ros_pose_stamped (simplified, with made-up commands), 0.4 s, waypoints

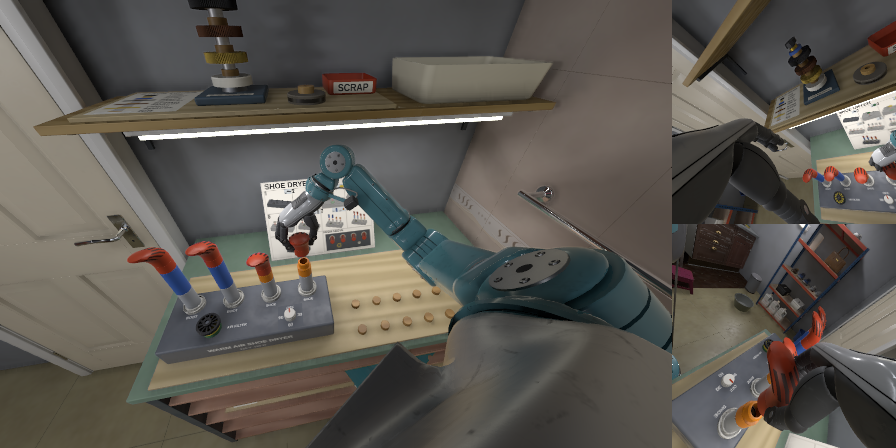R 445 -255 283, -1 0 -100, 43 90 -1, 31, tips 15 22 124, 21 68 125, 4 68 125. L 402 -79 731, 0 0 -100, -100 0 0, 96, tips 15 12 123, 21 -106 124, 4 -106 125. Base. Camera 90 -57 678, 57 -51 -64, -67 -74 0
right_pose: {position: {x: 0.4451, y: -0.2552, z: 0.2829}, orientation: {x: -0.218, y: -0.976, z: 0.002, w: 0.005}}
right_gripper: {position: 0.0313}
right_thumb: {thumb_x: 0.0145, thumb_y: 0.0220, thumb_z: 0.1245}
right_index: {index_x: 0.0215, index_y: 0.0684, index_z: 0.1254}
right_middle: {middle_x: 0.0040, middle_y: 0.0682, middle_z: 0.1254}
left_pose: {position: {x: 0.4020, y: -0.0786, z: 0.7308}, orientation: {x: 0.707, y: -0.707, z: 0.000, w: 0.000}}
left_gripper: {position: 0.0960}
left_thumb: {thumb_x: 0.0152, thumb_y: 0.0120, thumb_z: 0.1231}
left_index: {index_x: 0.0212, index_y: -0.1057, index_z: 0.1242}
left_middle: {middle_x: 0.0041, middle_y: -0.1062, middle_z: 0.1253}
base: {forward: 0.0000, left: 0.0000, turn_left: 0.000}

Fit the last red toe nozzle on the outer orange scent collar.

right_pose: {position: {x: 0.4423, y: -0.2528, z: 0.2554}, orientation: {x: -0.206, y: -0.979, z: 0.004, w: 0.011}}
right_gripper: {position: 0.0163}
right_thumb: {thumb_x: 0.0176, thumb_y: 0.0530, thumb_z: 0.1145}
right_index: {index_x: 0.0205, index_y: 0.0474, index_z: 0.1184}
right_middle: {middle_x: 0.0050, middle_y: 0.0562, middle_z: 0.1214}
left_pose: {position: {x: 0.4019, y: -0.0787, z: 0.7308}, orientation: {x: 0.707, y: -0.707, z: 0.000, w: 0.000}}
